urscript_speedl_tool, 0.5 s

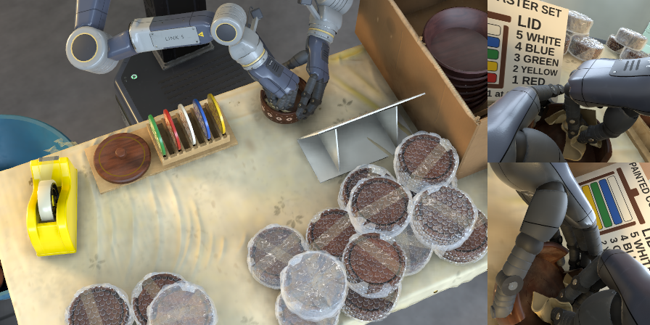R 54 1378 951, -3 98 -20, 95 -4 -32, 0, tips 21 37 124, 24 48 125, 5 40 122, -10 43 55, -22 42 51. L 65 1368 986, -74 57 -36, -42 3 91, 96, tips 18 3 125, 30 -127 113, 3 -117 122, -12 -114 118, -28 -99 105. Camera 1408, -2 86 51, 100 2 0

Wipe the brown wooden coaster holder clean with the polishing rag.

speedl(in_tool([0.005, 0.034, 0.004, -0.51, -0.30, -0.57]), a=5) # right
rq_move(255) # right
set_thumb([0.005, 0.024, -0.017]) # right
set_index([-0.004, -0.011, -0.008]) # right
set_middle([-0.002, -0.010, -0.009]) # right
set_ring([0.000, 0.000, 0.000]) # right
set_little([0.000, 0.000, 0.000]) # right
speedl(in_tool([-0.001, -0.001, 0.001, 0.00, 0.00, 0.00]), a=5) # left
rq_move(3) # left
set_thumb([0.000, 0.000, 0.000]) # left
set_index([0.000, 0.000, 0.000]) # left
set_middle([0.000, 0.000, 0.000]) # left
set_ring([0.000, 0.000, 0.000]) # left
set_little([0.000, 0.000, 0.000]) # left
